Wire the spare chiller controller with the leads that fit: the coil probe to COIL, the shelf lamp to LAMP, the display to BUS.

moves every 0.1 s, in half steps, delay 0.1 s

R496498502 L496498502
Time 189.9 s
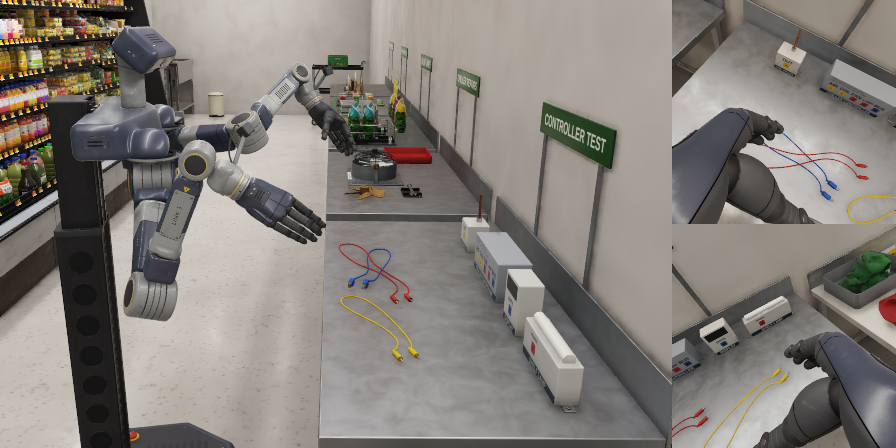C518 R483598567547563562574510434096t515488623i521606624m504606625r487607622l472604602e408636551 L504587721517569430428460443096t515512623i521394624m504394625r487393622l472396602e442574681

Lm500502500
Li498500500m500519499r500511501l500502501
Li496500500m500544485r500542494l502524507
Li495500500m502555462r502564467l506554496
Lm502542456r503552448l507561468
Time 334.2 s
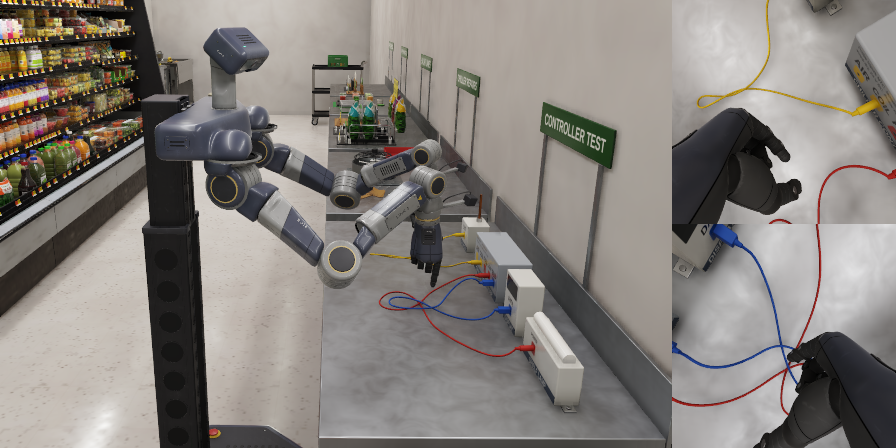C518 R563649638508574567499567426070t515488623i515602625m506543574r490541566l479539560e503630585 L572646680513584447508445417011t515472625i515435626m507456574r490459566l479461560e509623723

R473484504475476494500e520452480
R480488502483482496500e513464487
R488492500489490498500e508480495
R494496501496496500500e503492499
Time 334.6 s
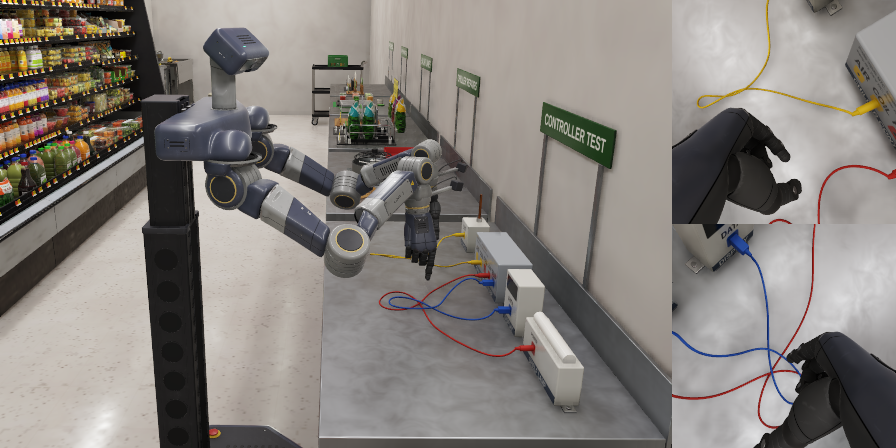C518 R558646637501584554515553416069t515488623i515602625m506543574r490541566l479539560e507621580 L572646680513584447508445417011t515472625i515435626m507456574r490459566l479461560e509624723

hold
hold
hold
hold
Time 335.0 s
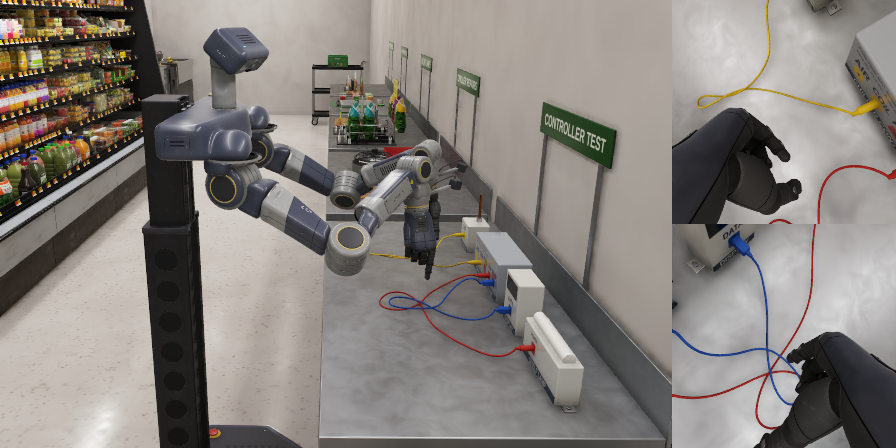C518 R558646638501585553515552416069t515488623i515602625m506543574r490541566l479539560e507619580 L572646680513584447508445417011t515472625i515435626m507456574r490459566l479461560e509623723

hold
hold
hold
hold
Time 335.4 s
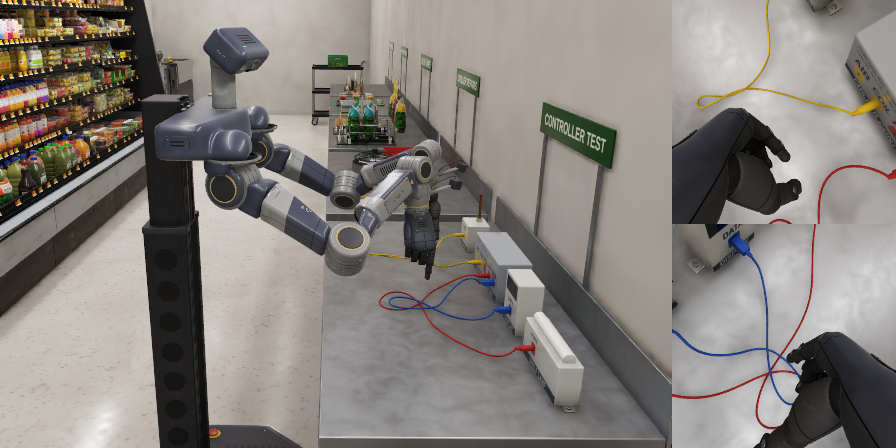C518 R558646638501585553515552416069t515488623i515602625m506543574r490541566l479539560e507619580 L571646680513584447508445417011t515472625i515435626m507456574r490459566l479461560e509623723

hold
hold
hold
hold
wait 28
done
